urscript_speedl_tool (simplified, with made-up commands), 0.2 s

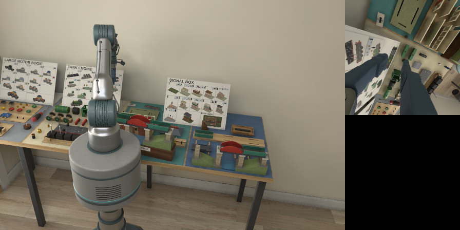R -355 864 1814, -1 99 -11, -1 -11 -99, 36. Base. Camera 1102, 3 52 86, 100 -5 0

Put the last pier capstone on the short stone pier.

speedl(in_tool([0.171, -0.143, -0.079, 0.00, 0.00, 0.00]), a=5)
rq_move(153)
set_base([0.000, 0.000, 0.00])
